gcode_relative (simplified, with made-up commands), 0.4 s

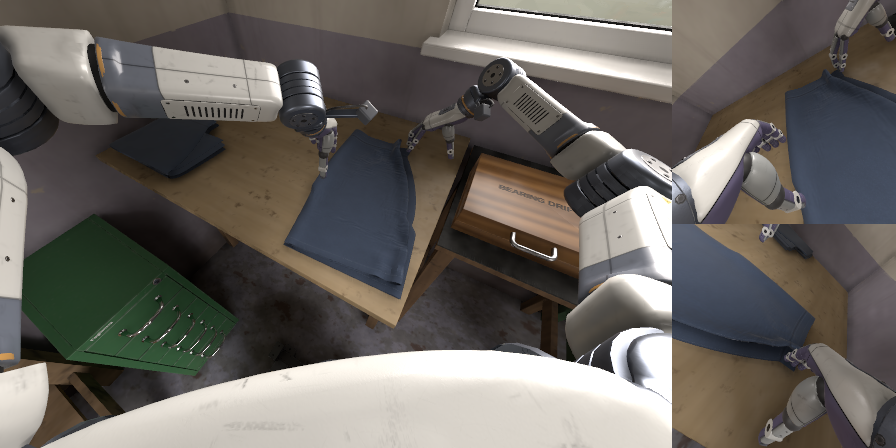R 656 -375 39, -5 -7 -100, 57 82 -8, 96, tips 15 -12 123, 21 106 124, 4 107 125, -13 107 122, -28 104 102. L 577 -59 108, 0 -1 -100, -95 30 0, 80, tips 15 1 124, 22 -94 125, 4 -95 125, -13 -95 122, -28 -96 107. Base. Head -9 54. Camera 123 -11 469, 58 -9 -81, -15 -99 0

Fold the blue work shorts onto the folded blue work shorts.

T1 G91 G1 X-9.1 Y-5.0 Z25.5 A1.0 B-0.7 C-1.9 S96.0
T2 G91 G1 X5.9 Y1.2 Z-5.9 A0.5 B0.6 C3.8 S80.3
